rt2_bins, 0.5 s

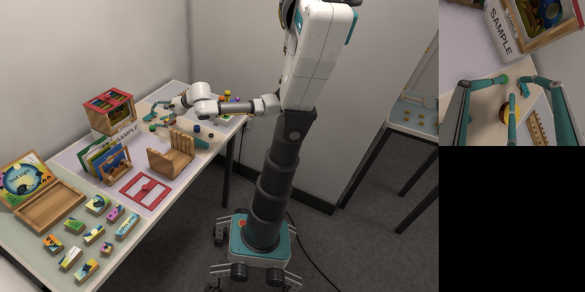R 540 -250 866, 73 -19 -65, 11 -92 39, 42, tips 0 -28 199, 24 14 200, -23 14 200. Base. Camera 180 680 1595, 5 -74 -68, -99 -11 4

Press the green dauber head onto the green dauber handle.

0 135 129 119 129 130 135 193 128 128 128 128 128 128 128 128 128 128 128 128
